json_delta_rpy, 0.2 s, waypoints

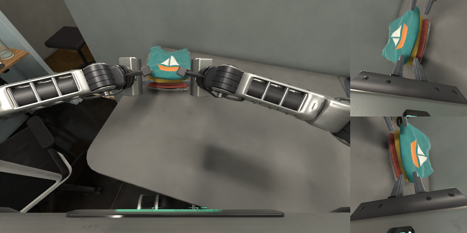R 531 -42 882, 72 40 -57, 62 0 79, 24. L 532 95 883, 71 -42 -57, -62 1 -78, 24. Base. Head 0 56. Camera 111 0 1244, 56 0 -83, 0 -100 0

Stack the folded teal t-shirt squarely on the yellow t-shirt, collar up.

{"right": {"position": {"x": -10.2, "y": -3.1, "z": 4.1}, "rotation": {"roll": 0.0, "pitch": 1.3, "yaw": 0.0}, "grip": 0.23}, "left": {"position": {"x": -9.8, "y": 3.3, "z": 3.5}, "rotation": {"roll": 0.0, "pitch": 1.2, "yaw": 0.0}}, "base": {"forward": 0.1, "left": -0.4, "turn_left": -0.1}, "head": {"pan": 0.0, "tilt": -0.1}}
